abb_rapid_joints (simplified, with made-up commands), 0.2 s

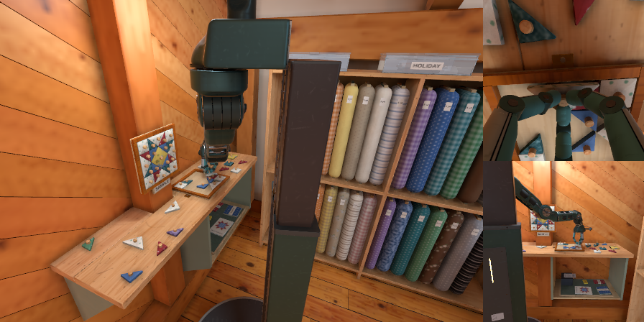R joints 75 44 49 18 -57 152, 263 -564 45, 0 0 -100, -62 78 0, 8, tips 0 -12 151, 11 6 152, -10 6 151. Torso joints 682. Base. Camera -25 555 635, 8 -90 -42, -100 -10 1
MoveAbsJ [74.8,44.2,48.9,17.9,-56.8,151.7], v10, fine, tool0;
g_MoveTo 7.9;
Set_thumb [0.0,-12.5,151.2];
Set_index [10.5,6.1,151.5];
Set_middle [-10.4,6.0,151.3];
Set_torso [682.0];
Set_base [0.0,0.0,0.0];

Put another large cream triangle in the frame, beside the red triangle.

MoveAbsJ [75.0,44.3,47.1,18.5,-55.0,150.7], v40, fine, tool0;
g_MoveTo 0.0;
Set_thumb [0.0,-0.6,145.2];
Set_index [-7.5,-2.9,140.5];
Set_middle [7.6,-2.0,140.3];
Set_base [-0.2,0.0,0.0];
